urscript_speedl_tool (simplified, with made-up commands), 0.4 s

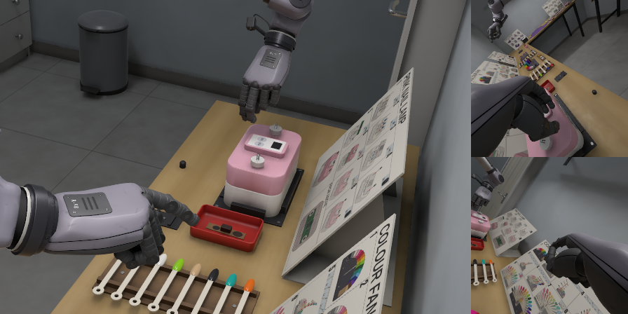R -52 467 526, 44 88 21, 79 -48 37, 0, tips 32 78 95, 26 110 122, 5 41 64, -11 37 59, -27 36 54. L 96 611 1158, 0 100 1, 43 -1 90, 24, tips 15 -28 124, 22 -68 125, 5 -67 125, -11 -40 66, -27 -38 60. Base. Camera 759, 5 53 85, 100 -10 0

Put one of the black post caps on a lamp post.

right: speedl(in_tool([0.000, 0.000, 0.000, 0.00, 0.00, 0.00]), a=5)
right: rq_move(255)
right: set_thumb([0.000, 0.000, 0.000])
right: set_index([0.000, 0.000, 0.000])
right: set_middle([0.000, 0.000, 0.000])
right: set_ring([0.000, 0.000, 0.000])
right: set_little([0.000, 0.000, 0.000])
left: speedl(in_tool([0.187, -0.085, 0.117, 0.00, 0.00, -0.98]), a=5)
left: rq_move(186)
left: set_thumb([0.000, 0.000, 0.000])
left: set_index([0.000, 0.000, 0.000])
left: set_middle([0.000, 0.000, 0.000])
left: set_ring([0.000, 0.000, 0.000])
left: set_little([0.000, 0.000, 0.000])
set_base([0.000, 0.000, 0.000])
